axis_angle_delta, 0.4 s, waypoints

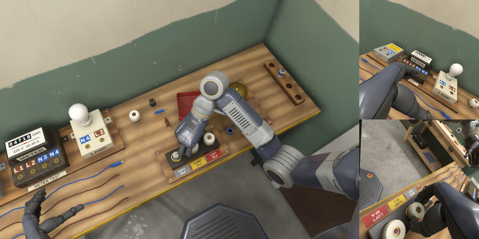R 403 -2 80, 0 0 -100, -44 90 0, 41, tips 14 18 124, 24 74 125, 6 75 125, -10 40 65, -22 39 60. L 401 401 171, 56 -60 -58, -73 -69 0, 96, tips 15 12 123, 21 -106 124, 4 -106 125, -13 -107 122, -28 -104 102. Base. Camera 169 142 854, 39 -17 -90, -45 -89 -2

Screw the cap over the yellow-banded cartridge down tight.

right position: 0.0 0.2 0.0; rotation: 0.00 0.00 1.00 30.9; gripper: 4.1; thumb: -0.1 0.0 0.0; index: 0.0 0.0 0.0; middle: 0.0 0.0 0.0; ring: 0.0 0.0 0.0; little: 0.1 0.1 -0.1
left position: -0.1 -0.1 0.1
base: 0.0 0.0 0.0
